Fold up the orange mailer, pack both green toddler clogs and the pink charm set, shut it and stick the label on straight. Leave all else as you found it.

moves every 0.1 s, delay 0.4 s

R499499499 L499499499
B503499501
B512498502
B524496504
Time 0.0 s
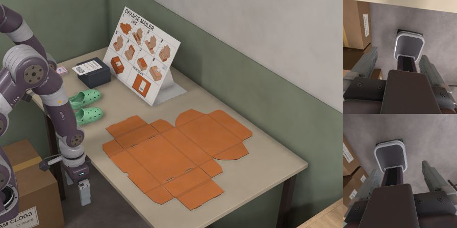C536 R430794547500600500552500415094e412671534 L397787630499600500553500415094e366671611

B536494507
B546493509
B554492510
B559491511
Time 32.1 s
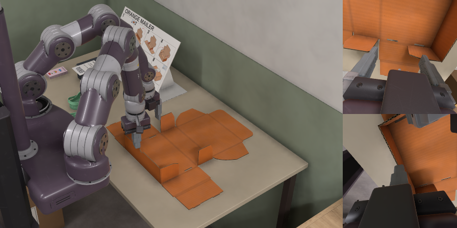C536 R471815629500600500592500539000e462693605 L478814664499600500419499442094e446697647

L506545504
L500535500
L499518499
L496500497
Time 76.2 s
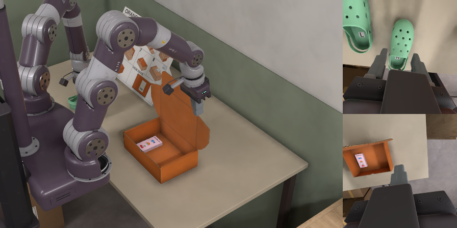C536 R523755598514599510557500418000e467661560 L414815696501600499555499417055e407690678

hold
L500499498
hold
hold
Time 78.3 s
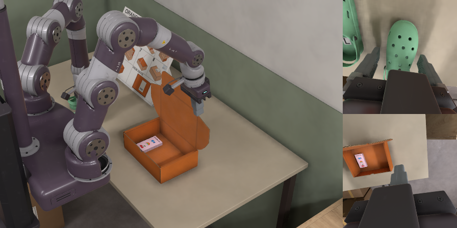C536 R524755597514599510557500418000e467661560 L414830694500600500555500417070e410704684

L500496499
L501476499
L504456497501502500500
L518455489500510500496
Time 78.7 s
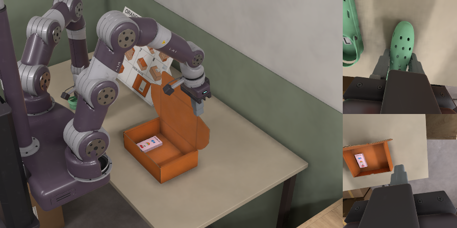C536 R524755597514599510557500418000e467661560 L414830694500600499555500417042e410704684

L534467481500517500500
L546479477499522500500
L551485476499525500500
L551488475499526499500
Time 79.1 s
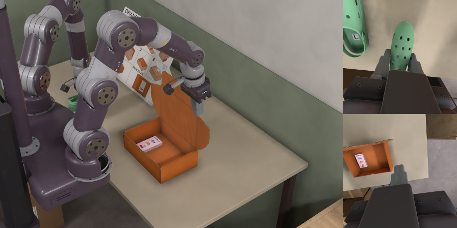C536 R524755598514599510557500418000e467661560 L415819694500600500553500415040e409695680

L551488474500526499500
L551488472500526499500
L550490469499526499500
L547493465499526499500
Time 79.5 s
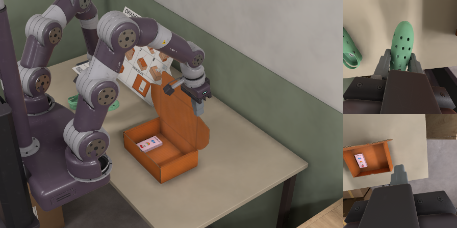C536 R524755597514599510557500418000e467661560 L435810685499600500523500403040e420687668

L544495461499526499500
L540498458499526499500
L539500456499526499500
L538500455499526499500
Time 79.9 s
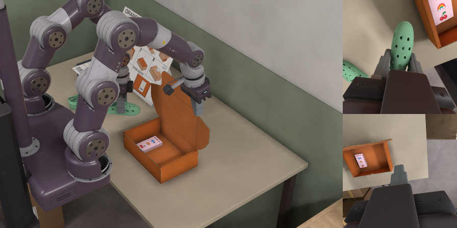C536 R524755597514599510557500418000e467661560 L456806673499600500485500401040e432685657

L538500455499526499500
L538500456499525500500
L539500458499523500500
L543500464499518499500
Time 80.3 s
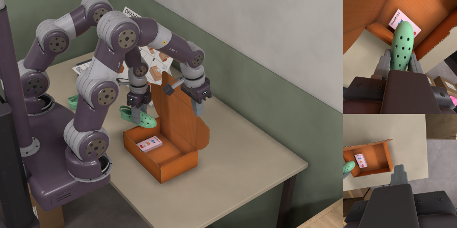C536 R524755597514599510557500418000e467661560 L473806656499600500450500413040e441686644

L545499472500512499500
L529499484500506499500
L511500494
hold
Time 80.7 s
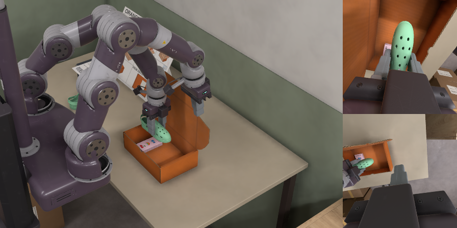C536 R524755597514599510557500418000e467661560 L490806638499600500424499435040e449691632

L498499500
hold
hold
L500517501
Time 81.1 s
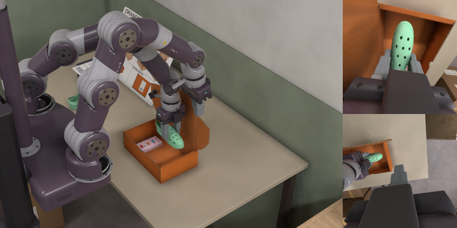C536 R524755597514599510557500418000e467661560 L500806633499600500419500442040e454696627

L501534503
L501538503
L501533503
L500530502
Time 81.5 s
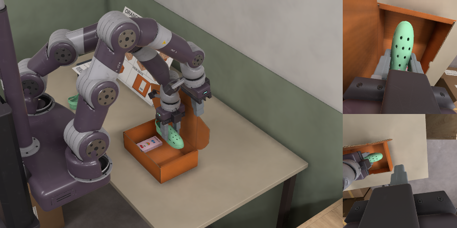C536 R524755597514599510557500418000e467661560 L500807633500600500419500442040e454696627

L500526501
L500517501
L500508501
L499504500
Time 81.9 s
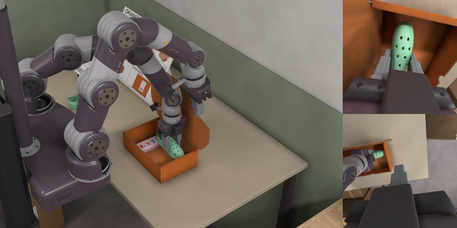C536 R524755597514599510557500418000e467661560 L501822634499600500419499442040e459707628

L499502500
L499501500
hold
hold
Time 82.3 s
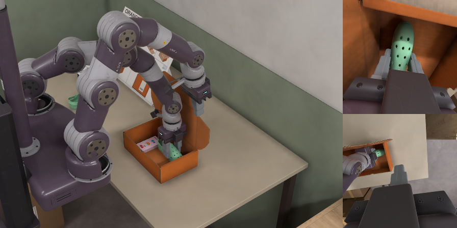C536 R524755597514599510557500418000e467661560 L501829634500600500419500442040e461714629

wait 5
L499499501500500500526
hold
hold
hold
L498491499
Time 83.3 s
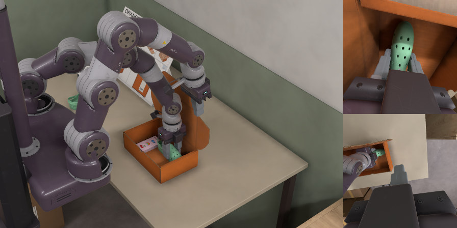C536 R524755597514599510557500418000e467661560 L501830634500600500419500442040e462715629

L498476499
L499464500
L499461500
L491465506500495500500
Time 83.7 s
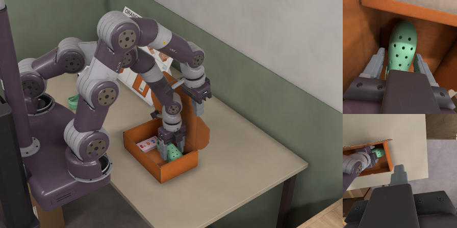C536 R524755597514599510557500418000e467661560 L501830634499600500419500442066e462715629

L479472517499486500500
L467482527499480500500
L458492534500478501500
L455498537500478501500
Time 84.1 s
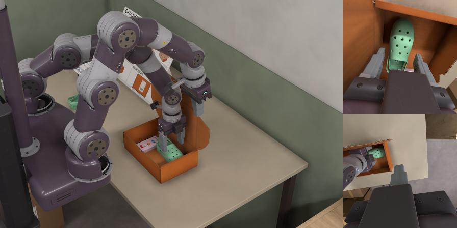C536 R524755597514599510557500418000e467661560 L501817634500600500419500442066e458705629

L454500537500478501500
L454500537500479501500
L454500538500479501500
L454501538501479501500
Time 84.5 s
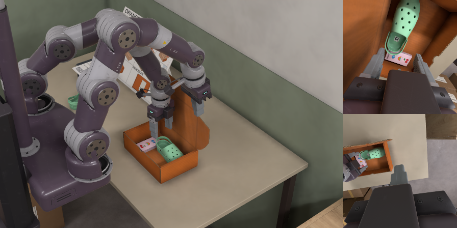C536 R524755597514599510557500418000e467661560 L489809644501600500436500423066e451694635

L454501539501478501500
L456502540500478501500
L459502542500478501500
L460503543501479501500
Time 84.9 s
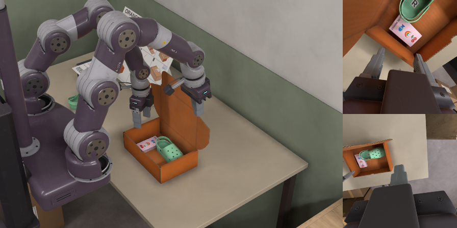C536 R524755597514599510557500418000e467661560 L471809660501600499462499407066e442689647

L460504544501479501500
L460504544501478501500
L461503544501478501500
L461503544501478501500
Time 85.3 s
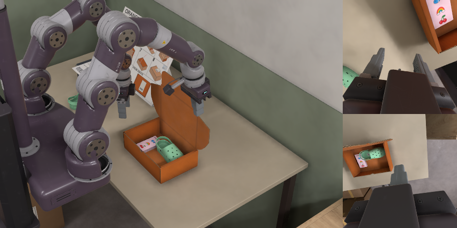C536 R524755597514599510557500418000e467661560 L453810677501600499493499400066e432688659

L460504544501478501500
L461504543501479500500
L461503544501479500500
L461503544501479501500
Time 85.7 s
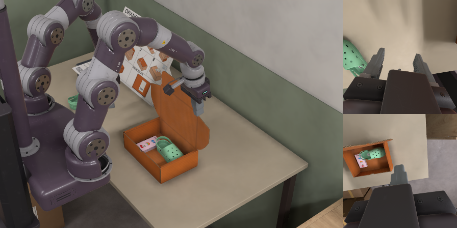C536 R524755597514599510557500418000e467661560 L437812695500600499524499403066e421691671

L461503543501478501500
L469503533501483501500
L484501516501492501500
hold
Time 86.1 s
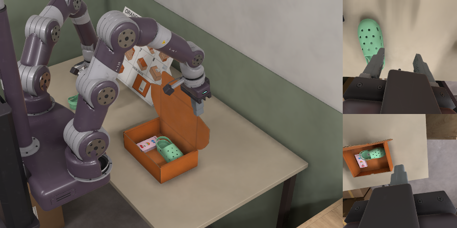C536 R524755597514599510557500418000e467661560 L421814714501600499553499415066e409695682

hold
hold
hold
hold
